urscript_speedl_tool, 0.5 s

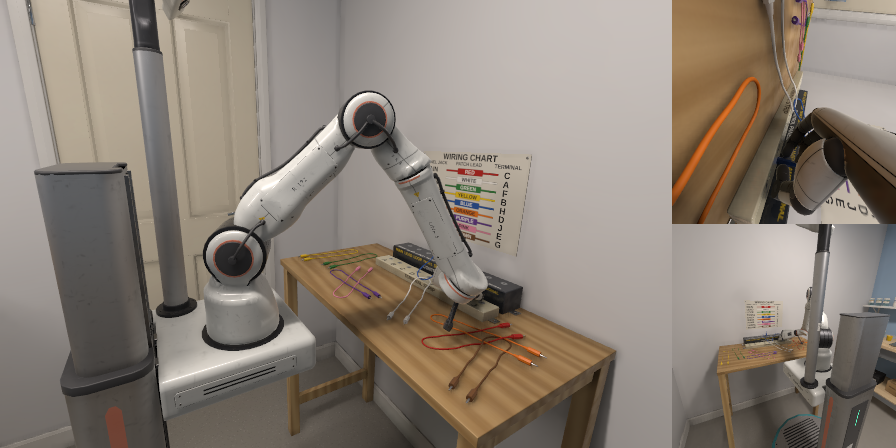R 410 430 905, 76 48 44, -48 -5 87, 3, tips 23 49 155, 26 85 157, 9 61 98, -14 58 85, -31 57 78. Base. Camera 472, 0 24 97, 100 -1 0

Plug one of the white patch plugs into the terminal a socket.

speedl(in_tool([0.003, 0.001, -0.048, 0.00, 0.00, 0.00]), a=5)
rq_move(241)
set_thumb([0.002, -0.006, 0.000])
set_index([0.001, 0.004, 0.000])
set_middle([-0.002, 0.003, 0.008])
set_ring([-0.001, 0.002, 0.012])
set_little([0.002, -0.005, 0.016])
set_base([0.000, 0.000, 0.000])
